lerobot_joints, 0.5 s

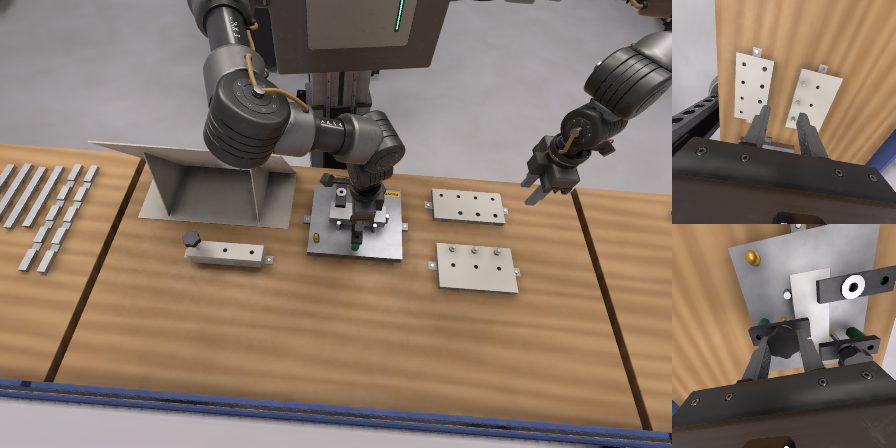R joints 91 -3 -117 106 -64 -6 -65, 398 -10 110, 0 -1 -100, -99 13 0, 36. L joints 109 54 -117 123 -74 3 56, 430 360 226, 0 0 -100, 98 -19 0, 38. Torso joints 874. Base. Camera 811 -140 857, -47 8 -88, 11 99 3
{"right_j1.pos": 91.0, "right_j2.pos": -3.1, "right_j3.pos": -117.0, "right_j4.pos": 105.5, "right_j5.pos": -63.9, "right_j6.pos": -6.0, "right_j7.pos": -65.3, "right_grip.pos": 32, "left_j1.pos": 108.9, "left_j2.pos": 53.9, "left_j3.pos": -117.4, "left_j4.pos": 122.9, "left_j5.pos": -74.0, "left_j6.pos": 2.9, "left_j7.pos": 56.1, "left_grip.pos": 34, "t1.pos": 873.7, "forward.pos": 0.0, "left.pos": 0.0, "turn_left.pos": 0.0}

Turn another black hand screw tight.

{"right_j1.pos": 86.3, "right_j2.pos": -1.2, "right_j3.pos": -111.1, "right_j4.pos": 104.4, "right_j5.pos": -70.6, "right_j6.pos": -8.6, "right_j7.pos": 2.3, "right_grip.pos": 23, "left_j1.pos": 108.5, "left_j2.pos": 54.0, "left_j3.pos": -117.6, "left_j4.pos": 123.0, "left_j5.pos": -73.7, "left_j6.pos": 2.4, "left_j7.pos": 56.0, "left_grip.pos": 34, "t1.pos": 877.0, "forward.pos": 0.0, "left.pos": 0.0, "turn_left.pos": 0.0}
